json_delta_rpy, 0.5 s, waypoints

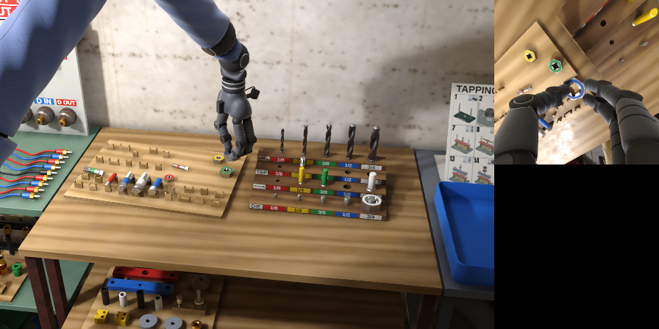R 262 -1023 139, 2 0 -100, -100 6 -2, 22, tips 0 -23 176, 15 21 176, -15 22 177. Base. Camera -827 -118 967, 64 -56 -53, -66 -75 1

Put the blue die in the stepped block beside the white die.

{"arm": {"position": {"x": -103.6, "y": -67.0, "z": 15.2}, "rotation": {"roll": -0.3, "pitch": 0.5, "yaw": -37.3}, "grip": 0.05, "thumb": {"thumb_x": 0.0, "thumb_y": 19.8, "thumb_z": -7.8}, "index": {"index_x": 0.0, "index_y": -10.5, "index_z": -2.9}, "middle": {"middle_x": 0.0, "middle_y": -13.5, "middle_z": -4.0}}, "base": {"forward": 0.0, "left": 0.1, "turn_left": 0.0}}
